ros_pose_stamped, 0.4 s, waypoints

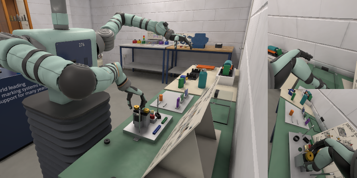R 317 113 108, 0 -1 -100, 77 64 -1, 35, tips 12 15 104, 20 63 106, 5 63 105. L 408 512 341, 49 -59 -64, -77 -64 0, 81, tips 13 9 104, 18 -86 105, 4 -88 105. Base. Camera 682 -500 469, -49 80 -36, 86 52 -2
right_pose: {position: {x: 0.3175, y: 0.1126, z: 0.1083}, orientation: {x: 0.425, y: 0.905, z: -0.004, w: 0.001}}
right_gripper: {position: 0.0352}
right_thumb: {thumb_x: 0.0123, thumb_y: 0.0153, thumb_z: 0.1045}
right_index: {index_x: 0.0201, index_y: 0.0633, index_z: 0.1057}
right_middle: {middle_x: 0.0054, middle_y: 0.0629, middle_z: 0.1053}
left_pose: {position: {x: 0.4081, y: 0.5119, z: 0.3407}, orientation: {x: 0.820, y: -0.386, z: 0.384, w: 0.179}}
left_gripper: {position: 0.0806}
left_thumb: {thumb_x: 0.0130, thumb_y: 0.0086, thumb_z: 0.1035}
left_index: {index_x: 0.0179, index_y: -0.0859, index_z: 0.1053}
left_middle: {middle_x: 0.0036, middle_y: -0.0877, middle_z: 0.1052}
base: {forward: 0.0000, left: 0.0000, turn_left: 0.000}

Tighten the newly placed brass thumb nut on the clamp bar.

right_pose: {position: {x: 0.3182, y: 0.1120, z: 0.1083}, orientation: {x: 0.034, y: 0.999, z: -0.003, w: -0.004}}
right_gripper: {position: 0.0349}
right_thumb: {thumb_x: 0.0124, thumb_y: 0.0149, thumb_z: 0.1045}
right_index: {index_x: 0.0201, index_y: 0.0632, index_z: 0.1057}
right_middle: {middle_x: 0.0054, middle_y: 0.0626, middle_z: 0.1052}
left_pose: {position: {x: 0.4080, y: 0.5128, z: 0.3404}, orientation: {x: 0.820, y: -0.386, z: 0.384, w: 0.179}}
left_thumb: {thumb_x: 0.0129, thumb_y: 0.0086, thumb_z: 0.1035}
left_index: {index_x: 0.0179, index_y: -0.0875, index_z: 0.1054}
left_middle: {middle_x: 0.0037, middle_y: -0.0873, middle_z: 0.1051}
base: {forward: 0.0002, left: -0.0001, turn_left: 0.000}
